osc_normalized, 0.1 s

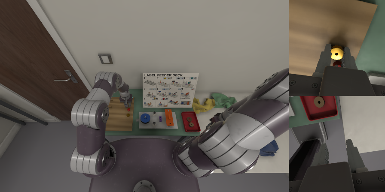R 225 -405 1045, 1 0 -100, 1 -100 0, 39. L 485 141 877, 0 0 -100, 0 -100 0, 24. Base. Head 0 55. Camera 15 -1 1681, 57 0 -82, 0 -100 0

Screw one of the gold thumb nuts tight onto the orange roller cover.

[0.000, 0.000, 0.000, 0.000, 0.000, 0.000, 0.18, -0.001, 0.004, 0.091, 0.000, 0.000, 0.000, 1.00, 0.000, 0.000, 0.000, 0.000, 0.000]
